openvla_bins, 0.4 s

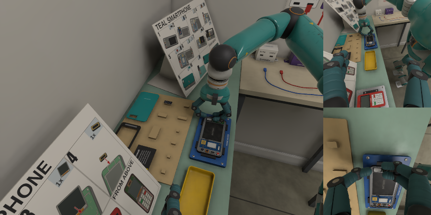R 167 36 714, 1 73 68, 98 14 -16, 20, tips 0 -20 130, 12 16 130, -12 18 131. L 79 167 287, 37 -17 91, 87 40 -28, 126, tips 0 75 145, 12 -74 147, -12 -74 147. Camera 536, -2 -73 -68

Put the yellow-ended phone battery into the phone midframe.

124 124 120 128 128 128 53 128 125 128 128 133 128 128 131 128 128 128 128 128 128 128 255 128 128 128 128 128 128 128 128 128
